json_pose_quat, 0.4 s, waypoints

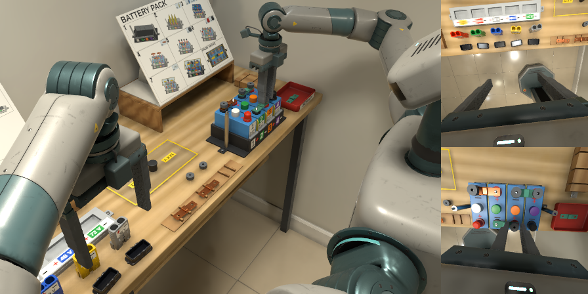R 540 -459 133, 0 0 -100, -17 -99 0, 31. L 451 287 292, 0 0 -100, 0 -100 0, 128. Base. Camera 81 565 803, 41 -67 -62, -85 -53 0
{"right": {"position": [0.540, -0.459, 0.133], "rotation": [0.002, -0.996, 0.086, 0.002], "gripper": 0.031}, "left": {"position": [0.451, 0.287, 0.292], "rotation": [0.000, 1.000, 0.000, -0.001], "gripper": 0.128}, "base": [0.000, 0.000, 0.000]}

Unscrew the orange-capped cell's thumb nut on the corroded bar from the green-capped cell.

{"right": {"position": [0.541, -0.459, 0.133], "rotation": [0.000, -0.824, 0.566, 0.003]}}
